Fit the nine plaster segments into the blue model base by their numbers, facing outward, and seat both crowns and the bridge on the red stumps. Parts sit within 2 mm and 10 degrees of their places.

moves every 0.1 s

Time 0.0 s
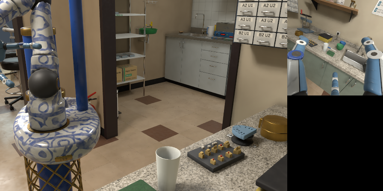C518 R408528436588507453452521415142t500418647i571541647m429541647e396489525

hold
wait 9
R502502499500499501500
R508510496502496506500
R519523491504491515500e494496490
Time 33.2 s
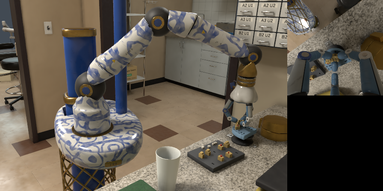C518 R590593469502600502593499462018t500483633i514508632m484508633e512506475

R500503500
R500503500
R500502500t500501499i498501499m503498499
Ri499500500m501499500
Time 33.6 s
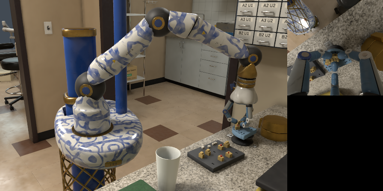C518 R590594469502600502593499462018t500483633i514508632m484508633e512506475

R500501500t500499500i501500500m499500500
Rt500498500i501501500m499501500
Rt500497500i502501500m498501500
Ri503502500m498501500
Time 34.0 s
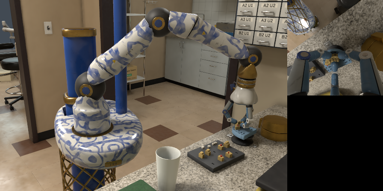C518 R590594469502600502593499462021t500481633i515508633m483509633e512506475

Ri502501500
Ri502501500
R499499500m500501500
R499497500
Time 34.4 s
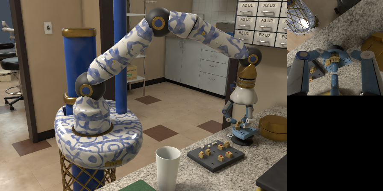C518 R590594469502600502593499462025t500480632i518510633m482510633e512506475

R500494500
R500491499
R499489498i499500500m501500500
R497490494499498500500
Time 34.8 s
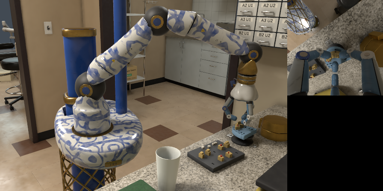C518 R589590468502600502593499462025t500480632i518510633m482510633e511505475

R493492487499495500500
R488494478499493500500
R484495471498490499500
R480497464498487499500
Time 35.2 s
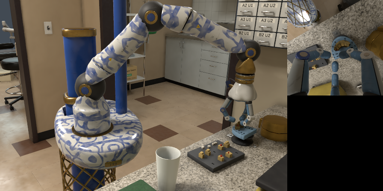C518 R584588458503600499597497475024t500480632i517510633m483510633e507501471

R477498459497486499500e484489489
R477499458497486500500
R477501460497486500500
R479506463497487500500
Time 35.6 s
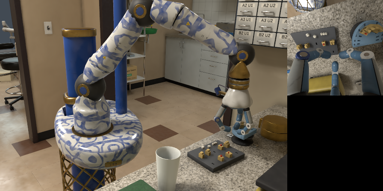C518 R574588440505600496600495496024t500480632i517510633m483510633e500497466

R481510467498489500500
R486515475498491500500
R491519483498494500500
R495516492
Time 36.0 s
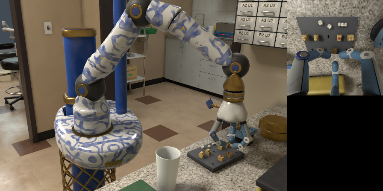C518 R569595430505600494600495508024t500480632i517510633m483510633e498497461

R498509498
R499504500500500500500
R500502500
hold
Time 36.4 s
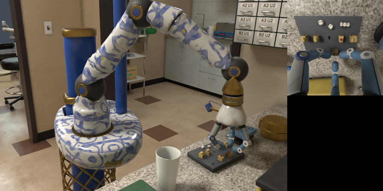C518 R568597430505600494600495508024t500480632i517510633m483510633e499498460

hold
hold
R500503500
R500506500
R500507500
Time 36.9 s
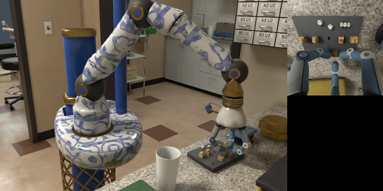C518 R568599430505600494600496508024t500480632i517510633m483510633e499498460

R500506500
R500505500
R500504500
hold
